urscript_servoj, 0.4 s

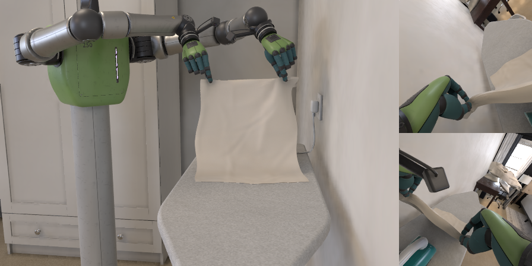R joints 100 -5 -90 83 55 -102 128, 561 143 1140, 28 21 -94, 78 -63 9, 0, tips 16 40 123, 16 54 124, 7 44 65, -10 42 58, -21 41 52. L joints 103 43 -97 73 78 -53 1, 739 285 1145, 23 26 -94, -87 49 -8, 0, tips 16 -40 124, 16 -55 125, 6 -45 65, -10 -42 58, -22 -41 53. Camera 1581 -724 1219, -76 62 -18, 63 78 -1
servoj([1.7493, -0.0941, -1.5645, 1.4532, 0.9648, -1.7754, 2.2397]) # right
rq_move(255) # right
set_thumb([0.016, 0.040, 0.123]) # right
set_index([0.016, 0.054, 0.124]) # right
set_middle([0.007, 0.044, 0.065]) # right
set_ring([-0.010, 0.042, 0.058]) # right
set_little([-0.021, 0.041, 0.052]) # right
servoj([1.7890, 0.7425, -1.6877, 1.2737, 1.3590, -0.9272, 0.0203]) # left
rq_move(255) # left
set_thumb([0.016, -0.040, 0.124]) # left
set_index([0.016, -0.055, 0.125]) # left
set_middle([0.006, -0.045, 0.065]) # left
set_ring([-0.010, -0.042, 0.058]) # left
set_little([-0.022, -0.041, 0.053]) # left

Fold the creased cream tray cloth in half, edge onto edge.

servoj([1.6936, -0.0904, -1.6014, 1.4679, 0.9191, -1.7517, 2.2717]) # right
set_thumb([0.016, 0.042, 0.123]) # right
set_index([0.016, 0.052, 0.123]) # right
set_ring([-0.010, 0.043, 0.058]) # right
servoj([1.7301, 0.7781, -1.6953, 1.3160, 1.3069, -0.8729, 0.0535]) # left
set_thumb([0.016, -0.043, 0.123]) # left
set_index([0.017, -0.051, 0.123]) # left
set_little([-0.021, -0.041, 0.053]) # left
